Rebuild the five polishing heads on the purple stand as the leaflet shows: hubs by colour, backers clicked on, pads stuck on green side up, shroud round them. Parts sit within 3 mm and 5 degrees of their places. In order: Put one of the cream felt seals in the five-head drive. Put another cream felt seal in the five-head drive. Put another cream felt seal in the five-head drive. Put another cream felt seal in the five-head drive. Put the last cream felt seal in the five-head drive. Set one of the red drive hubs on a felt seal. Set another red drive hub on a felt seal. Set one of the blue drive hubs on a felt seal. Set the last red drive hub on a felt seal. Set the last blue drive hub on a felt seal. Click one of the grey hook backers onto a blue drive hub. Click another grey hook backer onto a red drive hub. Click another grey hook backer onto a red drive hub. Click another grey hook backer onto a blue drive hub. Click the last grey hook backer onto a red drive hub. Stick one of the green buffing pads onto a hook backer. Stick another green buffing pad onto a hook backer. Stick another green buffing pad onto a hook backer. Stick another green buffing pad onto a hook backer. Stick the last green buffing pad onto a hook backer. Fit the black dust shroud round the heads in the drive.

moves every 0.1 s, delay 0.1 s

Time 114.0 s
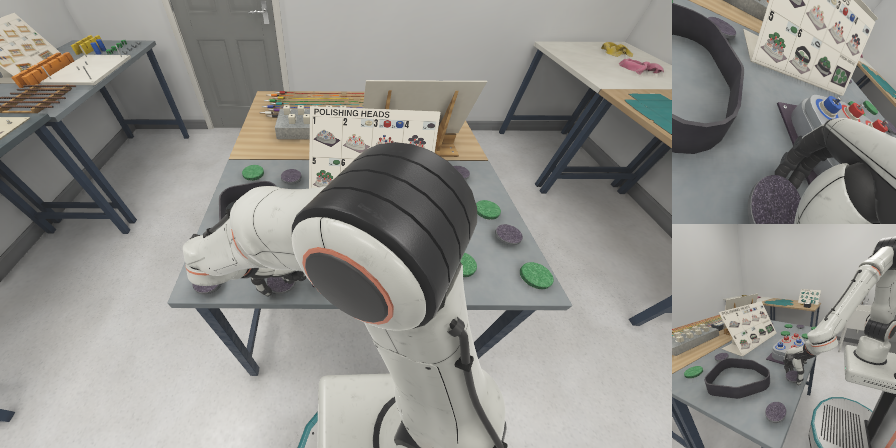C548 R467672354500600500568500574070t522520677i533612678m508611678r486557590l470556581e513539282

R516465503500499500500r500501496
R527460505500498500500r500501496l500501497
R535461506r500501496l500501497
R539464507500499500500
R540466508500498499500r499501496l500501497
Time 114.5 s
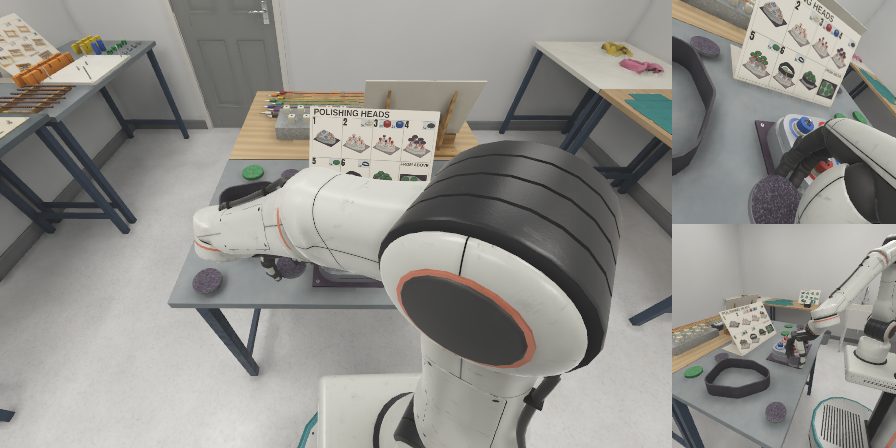C548 R478654356499600500566500575069t522521677i534611678m508611678r486558584l470558576e528534273

R541467509500498499500
R545473509
R549481510501498499500t502544489r500502499l500501499
R552492510501498499500
R553501510
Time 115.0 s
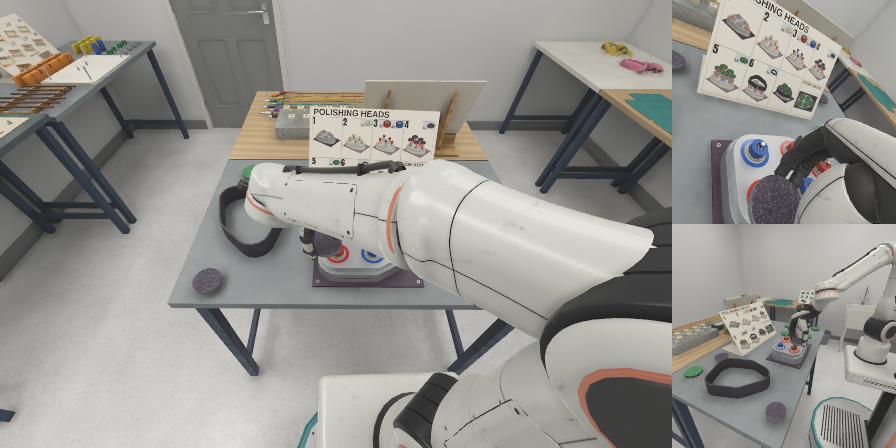C548 R501638361499600500563501577069t522521677i534611678m508611678r486559580l469559573e545532259

R552507511501499499500
R549509511501498499500
R538509507
R526509505
R513506502
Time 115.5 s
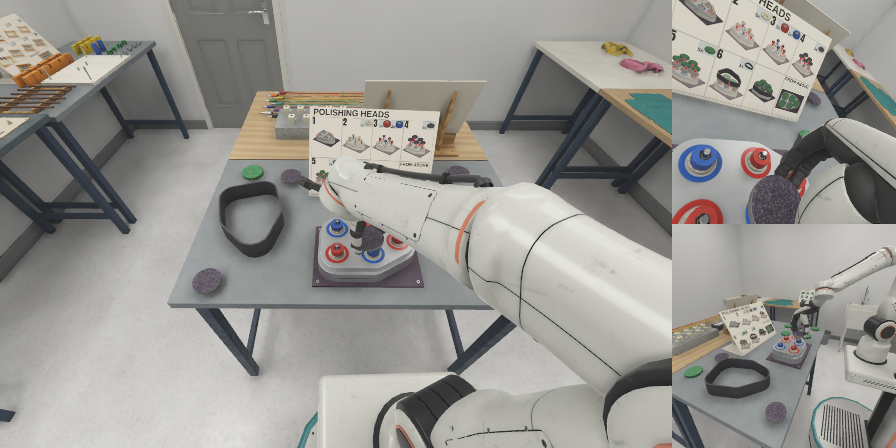C548 R527641366499600499561501579069t521521677i534611678m508611678r486560580l469560572e547533250

R504502501
hold
hold
hold
hold
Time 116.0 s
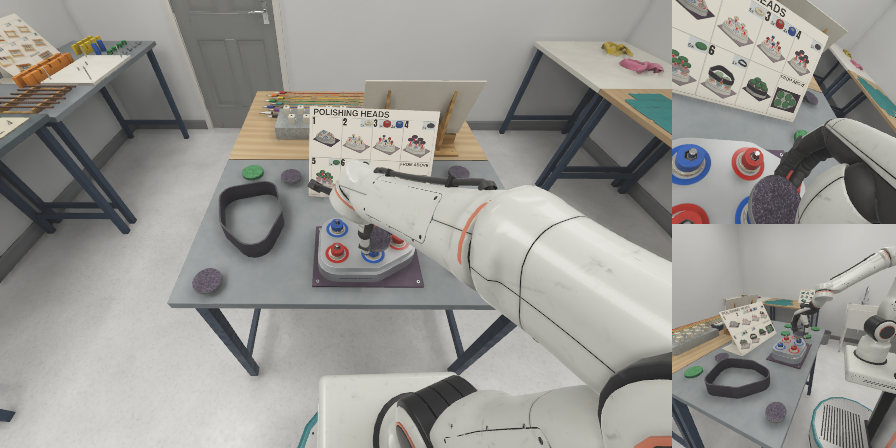C548 R530643367500600500561500579069t521521677i534611678m508611678r486560580l469560572e547533251

R501504500
R501508500
R500510500
R500510500
R501511500
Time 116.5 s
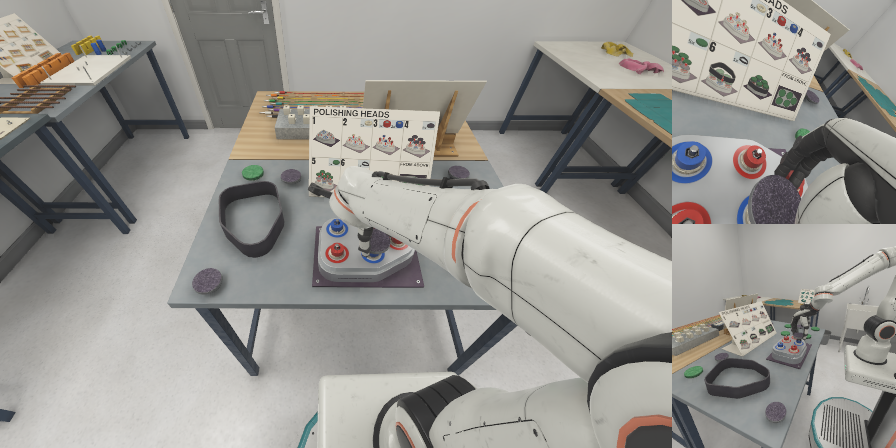C548 R530646367500600500561500579069t521521677i534611678m508611678r486560580l469560572e546533252

R501510500
R501510499
R501512499
R501514499
R501515499
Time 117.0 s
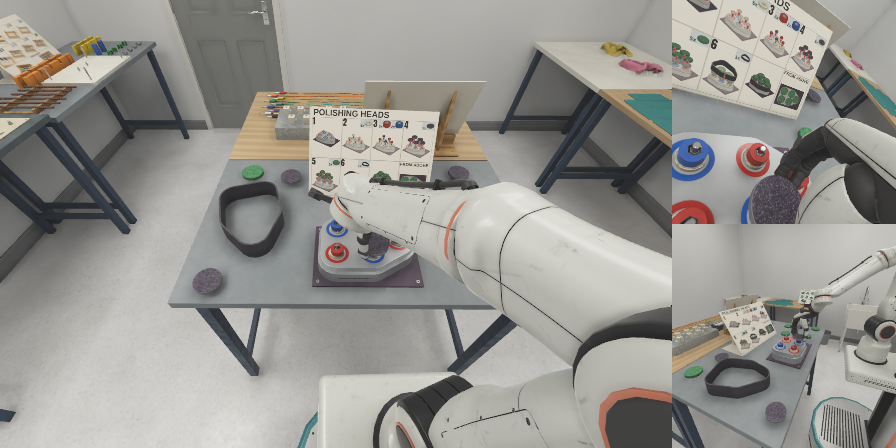C548 R530649368500600501561499579069t520520676i534610678m508610677r486560580l469560572e545532255

hold
R501512499
R501505499
R501498499
R501497499
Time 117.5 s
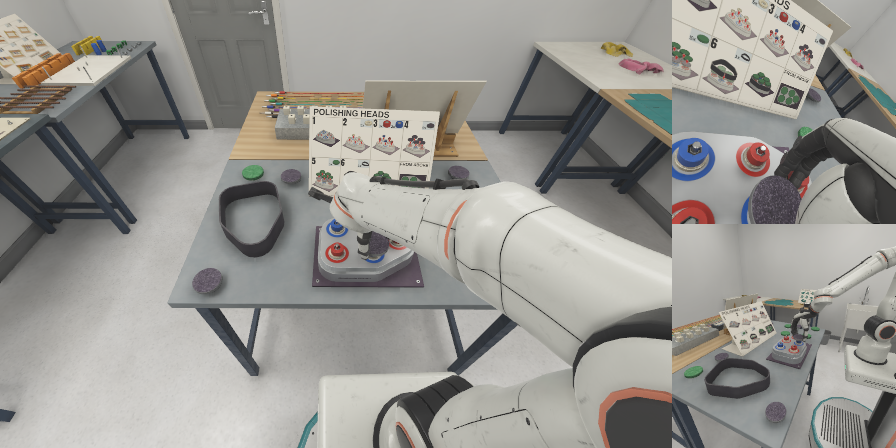C548 R530648367500600500561500579069t520520676i534610678m508610677r486560580l469560572e545532254

R501497499
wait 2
R501499500t502524497i499488499m500489498
R501500500t499500500i500499500m500499500
Rt500499500i500501500m500501500
Rt500499500i500502500m500502500
Rt500499500i500502500m500502500
Rt500499500i500503500m500503500
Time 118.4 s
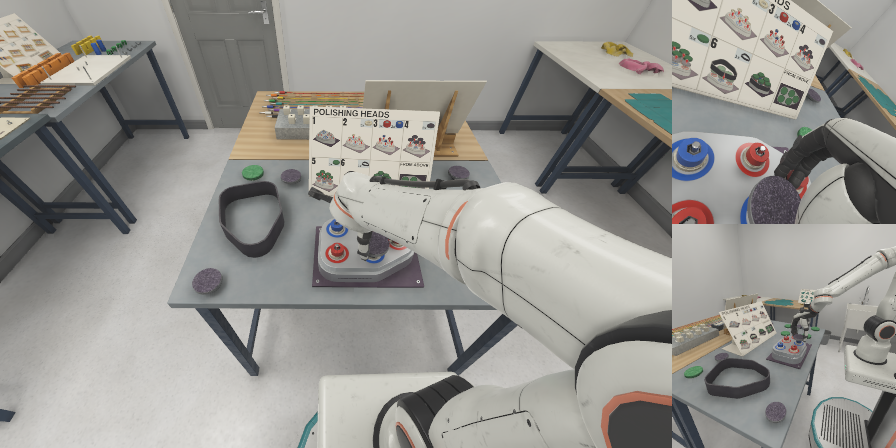C548 R530648367500600500561500579075t521516676i534613678m509613678r486560580l469560572e545532254

R501498499t500493500i500508500m500508500r500499502l501497503
R501495499t500492500i499509500m500509500r500497509l500498504
R499486500t501495500l501497508
R495477500t501499500i500502500r500499504l501499505
R480477497r500500503
R464484494t500501500r500500503l500500502
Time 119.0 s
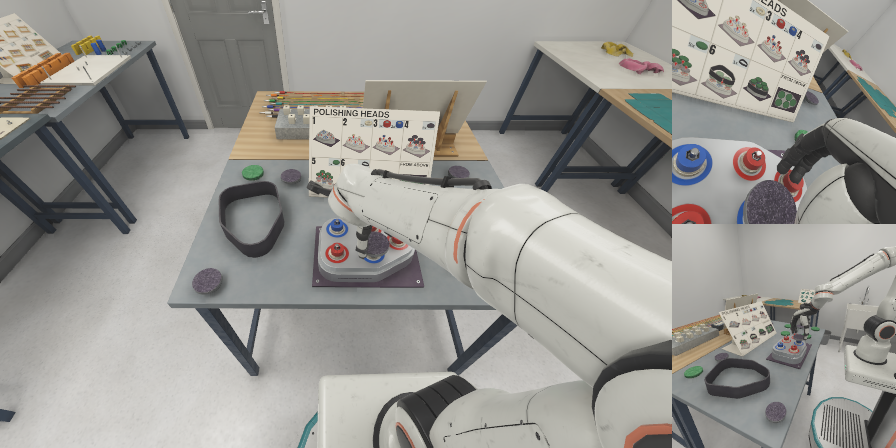C548 R529643367500600500561500579091t521510676i534622678m509622678r486557588l469556580e547533251

R454496493l500500502
R450505493499499500500r500500503l500500502
R449511493r500500503l501500502
R449512493l501500502
R450513493
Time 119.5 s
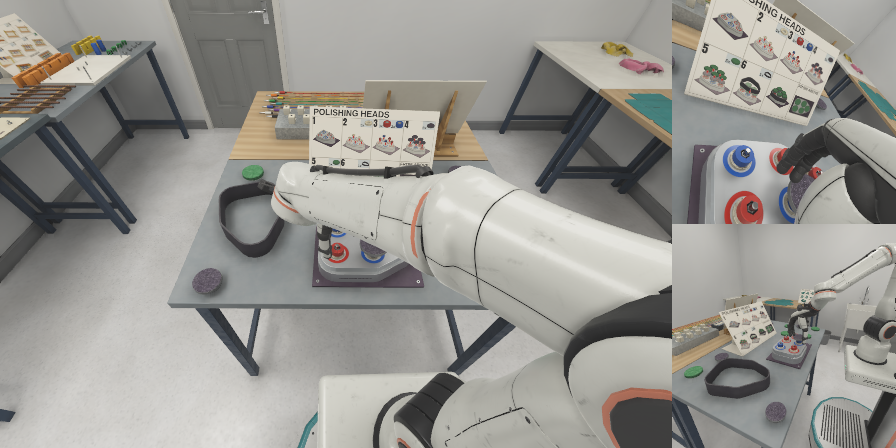C548 R505641364501600501561499579090t521510676i534622678m509622678r486557593l469556583e544532259

R451513492l500499501
R451513492
R450512493
R449513493
R451512493
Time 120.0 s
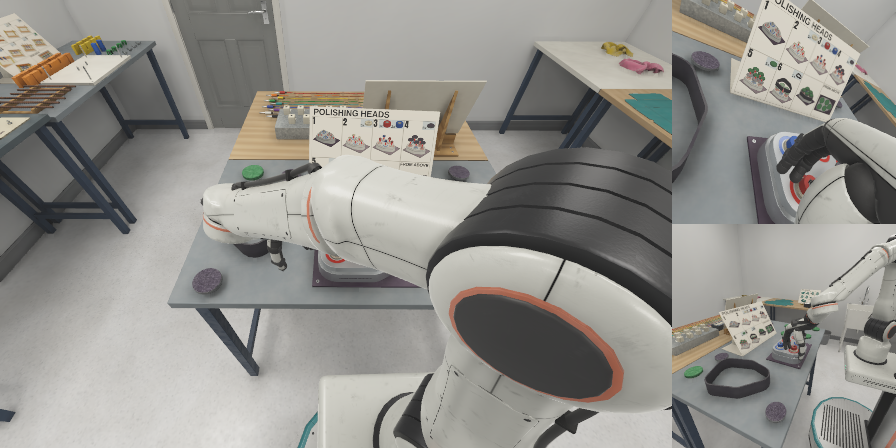C548 R477647360501600501561499579090t521510676i534622678m509622678r486557594l469555584e530533272

R450512492
R450512492
R450513493
R451512493
R452512493
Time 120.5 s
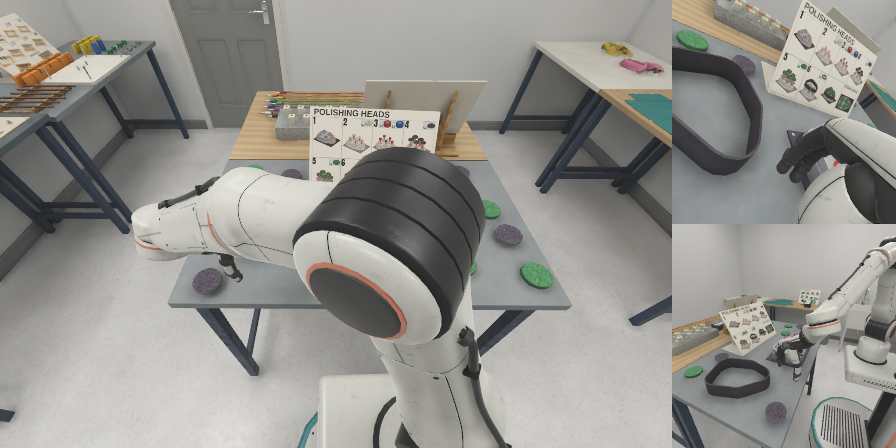C548 R450654356501600500561499579090t521510676i534622678m509622678r486557594l469555584e511540280

R452512493
R453512493
R455512493
R465512495500500501500
R478511497
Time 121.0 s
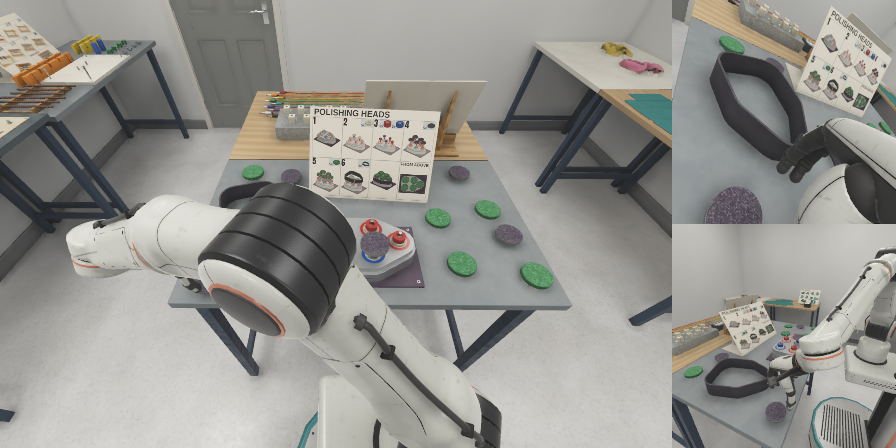C548 R423661352501600500561499579090t521510676i534622678m509622678r486557594l469555584e492551284

R491507499
hold
hold
hold
R500507503
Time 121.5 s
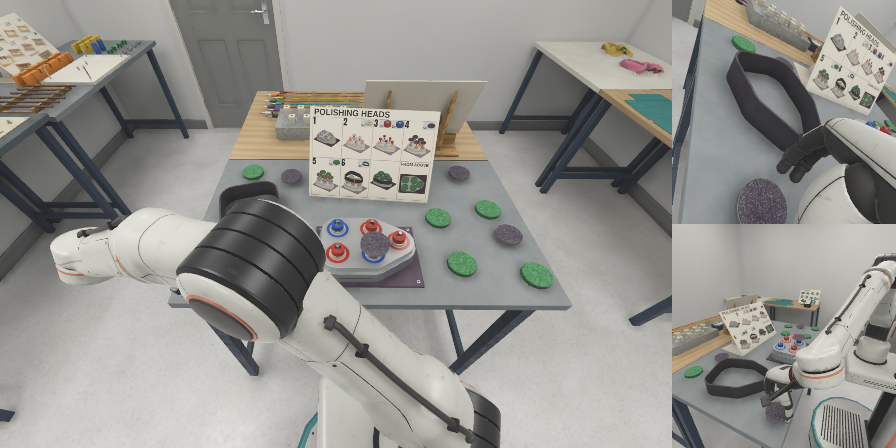C548 R417664352500600500561500579090t521510676i534622678m509622678r486557594l469555584e487555285

R499515506
R499519505
R500515502
R501508499
hold
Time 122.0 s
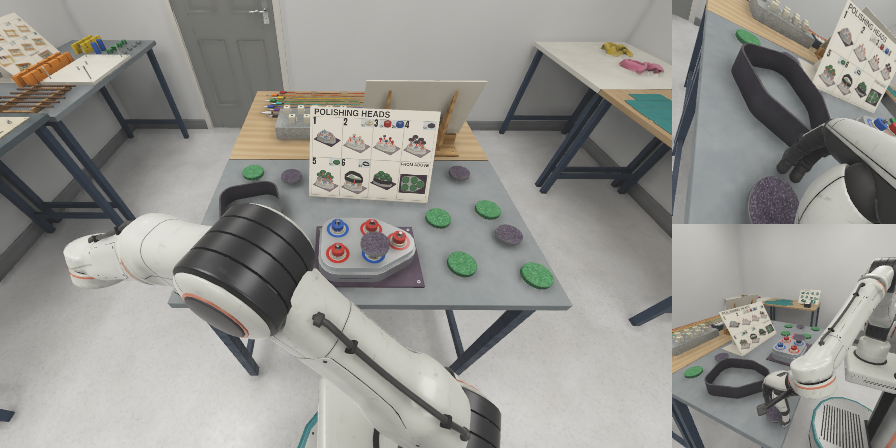C548 R417671354500600500561500579090t521510676i534622678m509622678r486557594l469555584e484559287

hold
R502498500
Rt500503500i500498500m500497500
R501500500t500506500i500496500m500495500
hold
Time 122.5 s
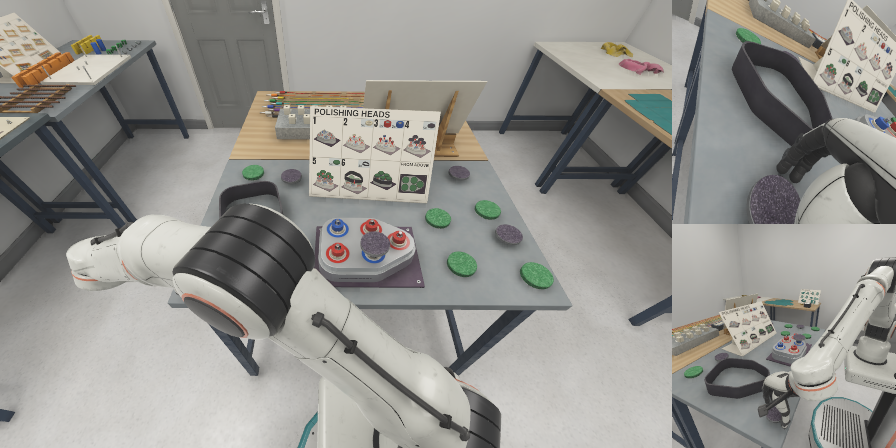C548 R417672354500600500561500579089t521511676i534622678m509622678r486557594l469555584e484559287

Rt500505500i500496500m500495500
Rt500504500i500496500m500495500
Rt500504500i500495500m500495500
Rt500504500i500495500m500495500
Rt500499500i500495500m501500500
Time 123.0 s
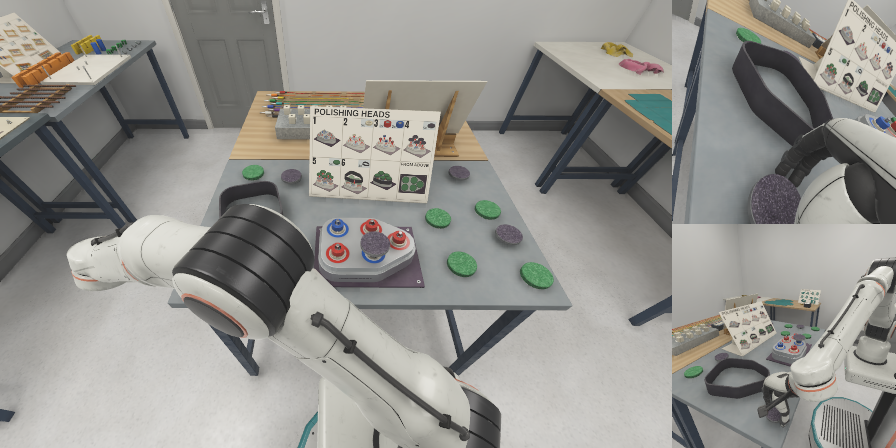C548 R417672354500600500561500579074t522519677i534614678m509613678r486557594l469555584e484559287

Rt500507500m500497500
Rt501524497i499490499m500490498r500500497l501501497
Rt503541492i498483497m499482495r500500496l501501496
R501497499t504544489i498479496m499480494r500500496
R503487500t504545489i497476496m500477494r500500496l501501496
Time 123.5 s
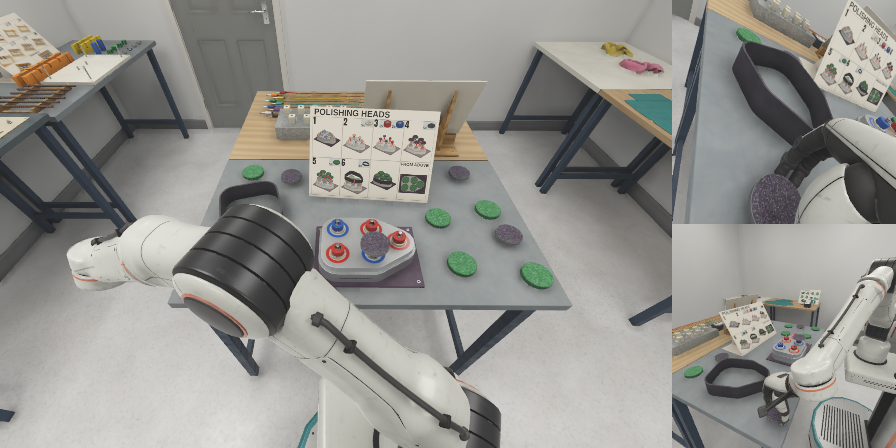C548 R417672354500600500561500579069t521521676i534612678m508611678r486557590l470556581e484559287

R507476501m500477494r500500496
R520471503500499500500r500501496l501501497
R534472504r500501496l500501497
R544476506500499500500
R549479507500499500500r499501496l500501497
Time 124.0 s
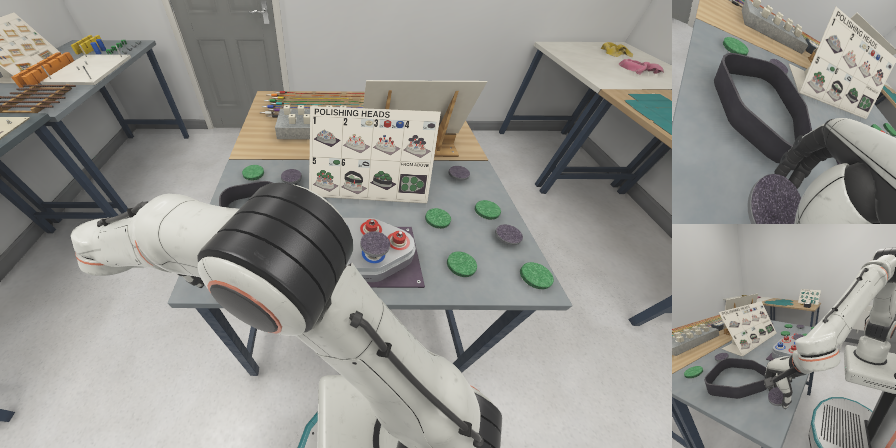C548 R427660355500600500560500580069t522521677i534612678m509611677r486558584l470558576e493551285

R549482507
R548483507500499499500t503545489r499501497l500501497
R549483507500498499500
R549482507r500502498
R550482507500499499500
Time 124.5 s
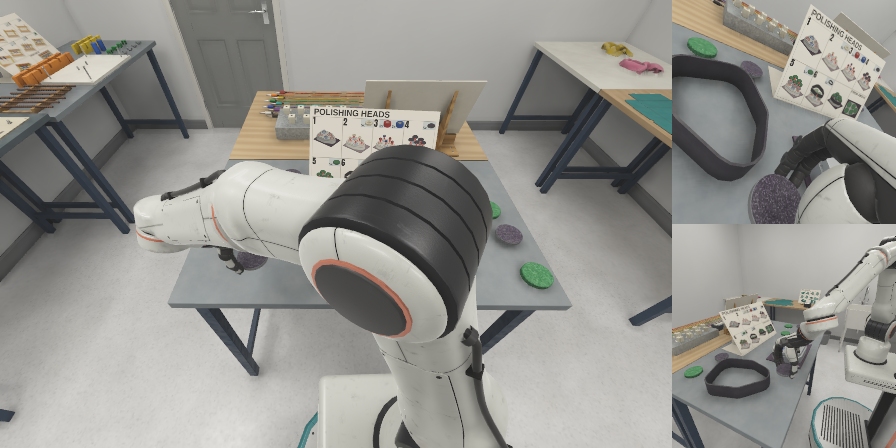C548 R454651359499600500557501582069t521521677i534612678m509611677r486559580l469559572e514538280

R549483507
R548485507500499499500
R550487507
R550491507501499499500
R550494507501499499500
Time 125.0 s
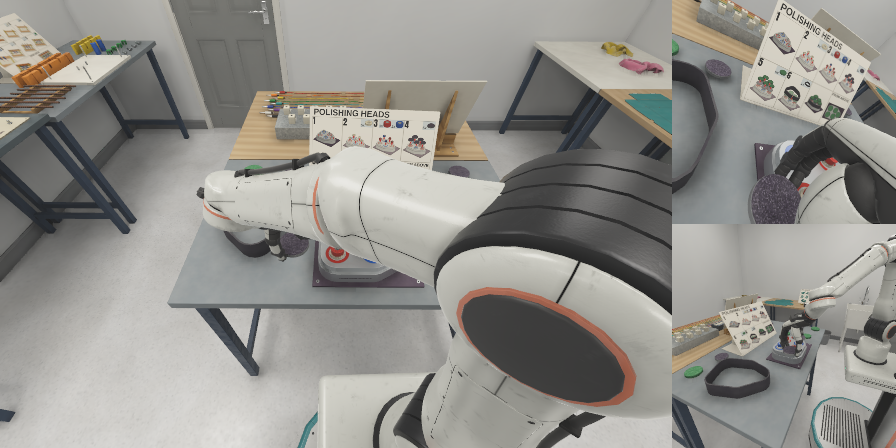C548 R480643363499600499556501583069t521521677i534612678m509611677r486560580l469559572e533533270

R550496507501499499500
R547499507
R537502506
R525503504500500499500
R512501502
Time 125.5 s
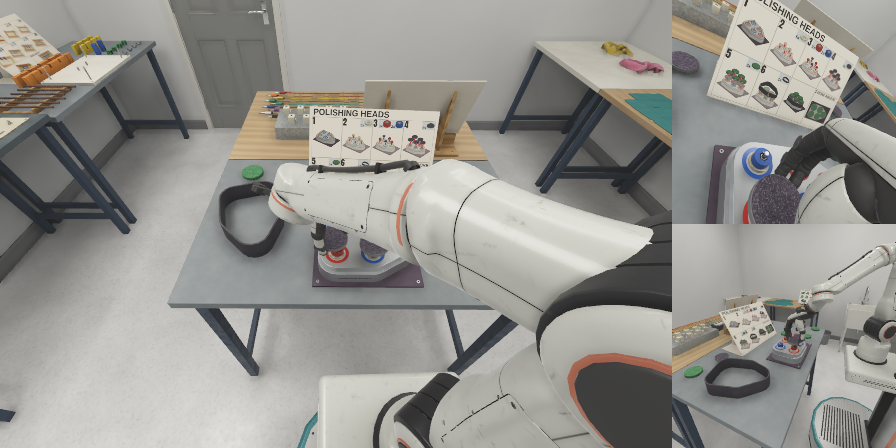C548 R504643367499600500554501584069t521521677i534612678m509611677r486560580l469559572e543532261

R504500500
R500500500501500499500
hold
hold
R500503499
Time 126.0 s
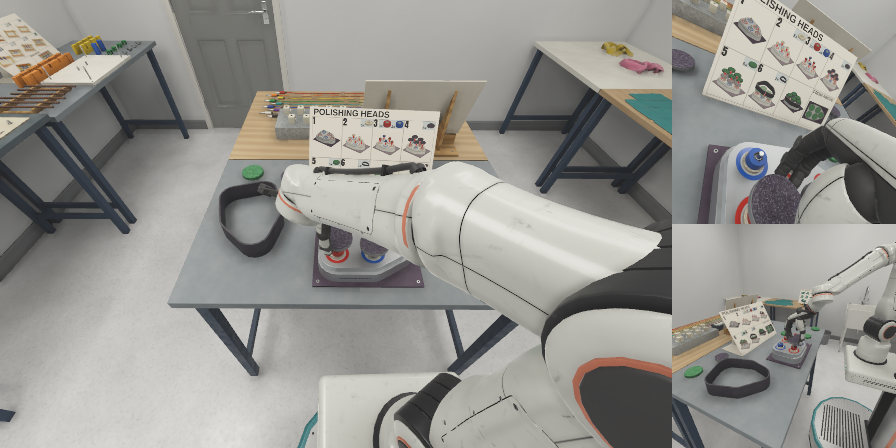C548 R506643367500600500554500584069t521521677i534612678m509611677r486560580l469559572e544532260

R500507499
R500509500
R501509500
R501509500
R501510499
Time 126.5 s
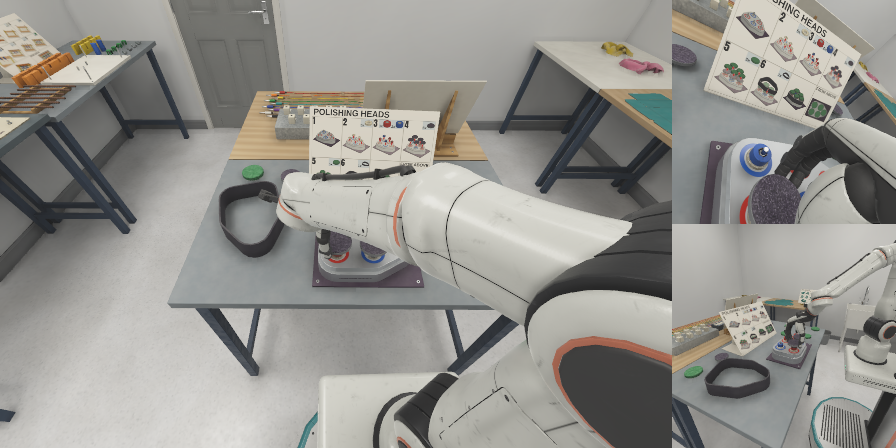C548 R505647367500600500554500584069t521521677i534612678m508611677r486560580l469559572e542532262

R501508499
R501510499
R501512499
R501513499
hold
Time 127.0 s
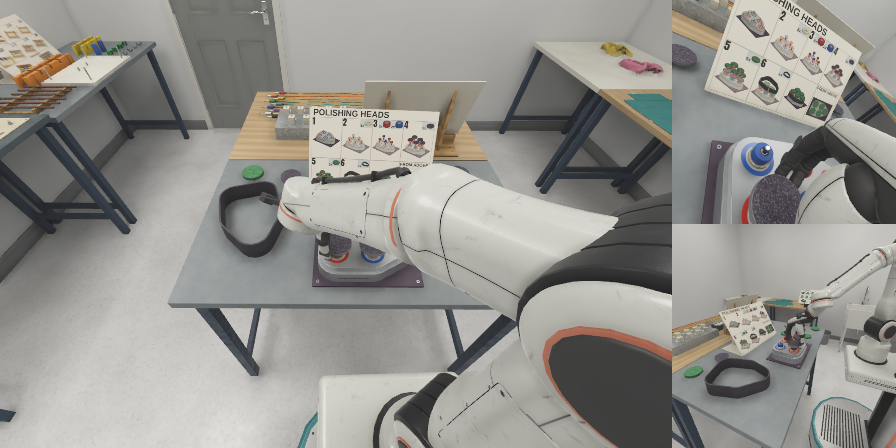C548 R505649368500600501554500584069t520521677i534612678m508611677r486560580l469559572e542532263

R501511499
R501503499
R501496499
R501495500
hold
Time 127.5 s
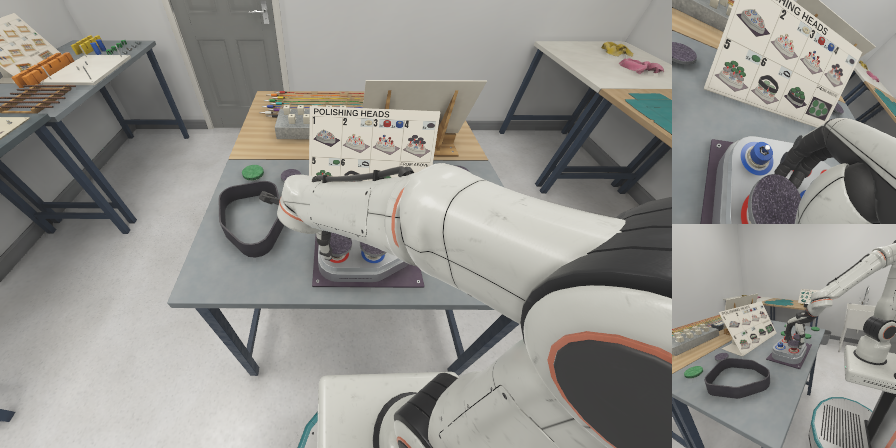C548 R506648367500600500554500584069t520521677i534612678m508611678r486560580l469559572e542532262

hold
R501497500t503534493i498483497m500483496
R501499500t501512499i499494500m500494499
Rt500499500i500501500m500501500
Rt500499500i500501500m500501500
Rt500499500i500502500m500502500
Rt500499500i500502500m500502500
R500498499t500495500i500506500m500506500r500499502l500499502
R501495499t501489500i500510500m500510500r500496504
R503486500t501492500i500507500m500508500r500498508l501497507
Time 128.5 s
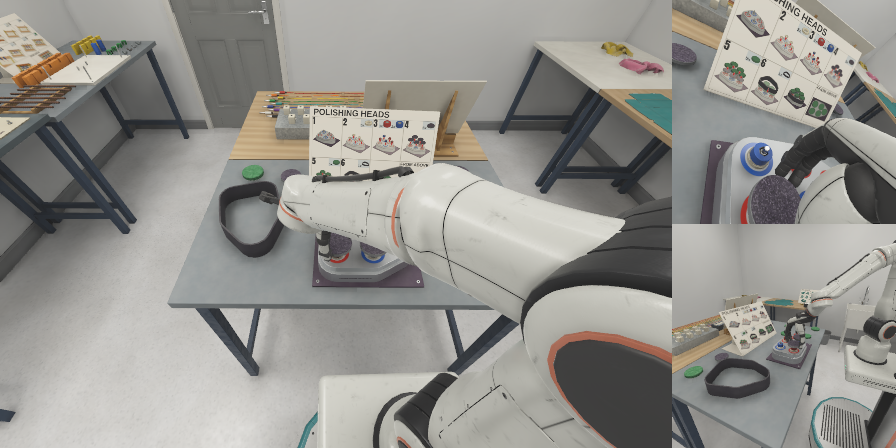C548 R505648367500600500554500584078t520517677i534616678m508615678r486560580l469559572e542532262

R507478501t501497500i500502500m500503500r500499506l501498505
R522478504500498500500r500500504l501497505
R539483508500497500500t500502500r500500503l501498504
R549491510500497500500r500500503
R551497510500496500500r500500503l501500503
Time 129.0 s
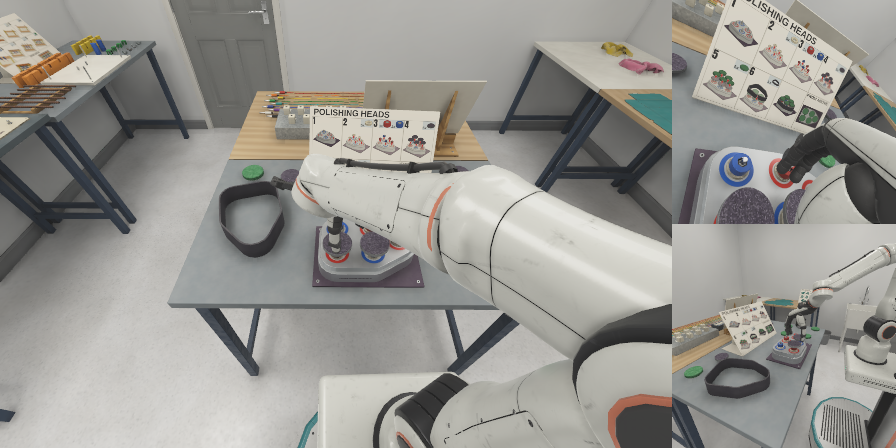C548 R515639369500600500552500586091t521510677i534622678m508622678r486557589l470555580e546532255

R552499510500496500500r500500503
R552500511501497499500r500500503l500501502
R552503511501497499500
R552506511501497499500l500501501
R551507510501497499500
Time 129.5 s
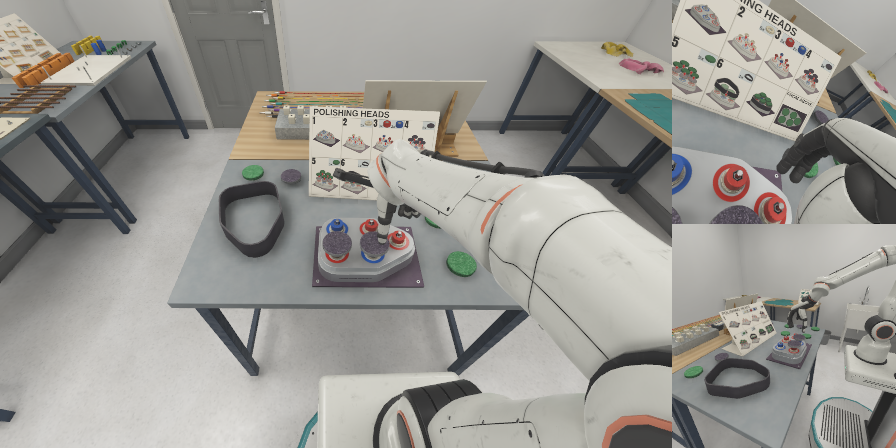C548 R542638375499600499545502589090t521511677i534622678m508622678r486557593l470555584e544533250

R550509510501497499500
R550511510501497499500
R551513511501497498500
R551513510501497498500
R551513510501497499500
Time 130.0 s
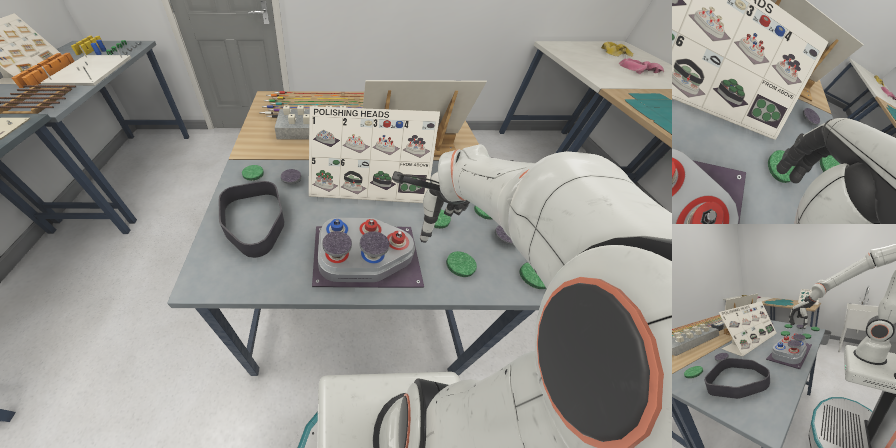C548 R569644381499600499539501592090t521511677i534622678m508622678r486557594l470556584e541532259

R551512510501497499500
R551512510501497499500
R550513510501497499500
R551514510501497499500
R549513510501497499500
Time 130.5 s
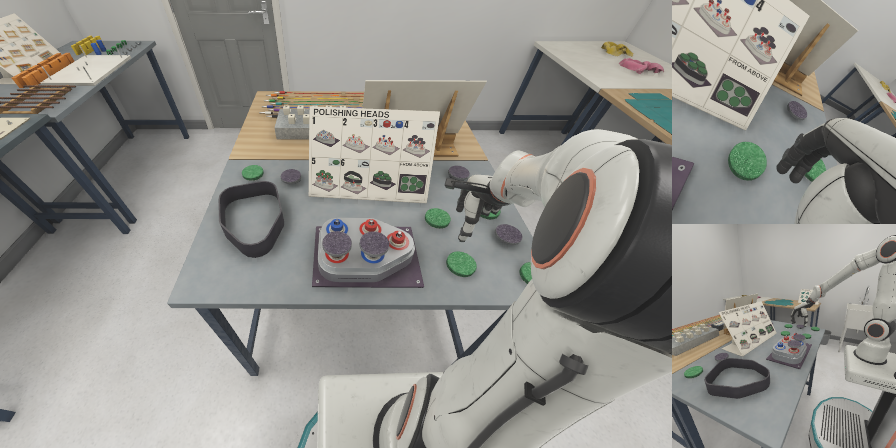C548 R597651386499600499532501595090t521511677i534622678m508622678r486557594l470556584e549533276

R549512510501497499500
R549513510501497499500
R548513510501497499500
R546513510501497499500
R544513510501497499500
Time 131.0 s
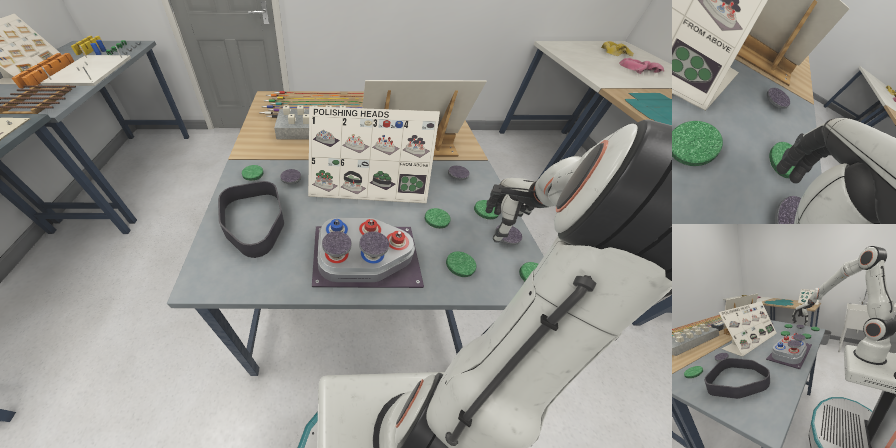C548 R624658392499600499526501597090t521511677i534622678m508622678r486557594l470556584e565540291

R533512507501497499500
R520511505
R508506502
R501502500
hold
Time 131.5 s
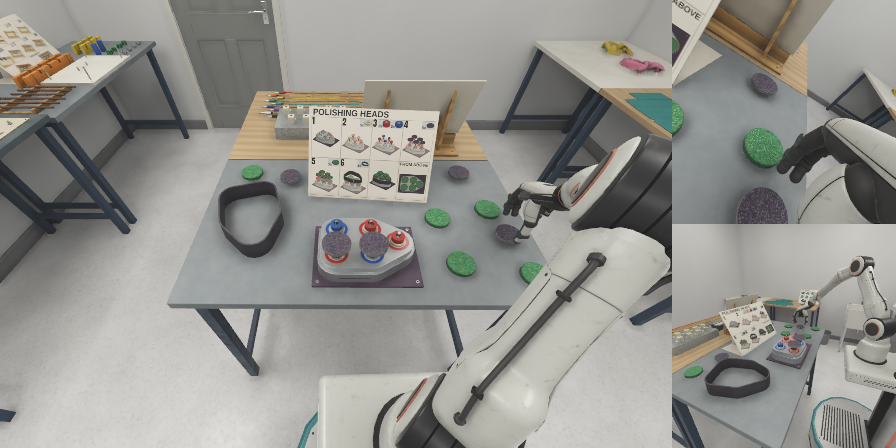C548 R640664395500600500522500598090t521511677i534622678m508622678r486557594l470556584e576547298

R498499500500500500500
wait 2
R499499499
hold
R498499499
hold
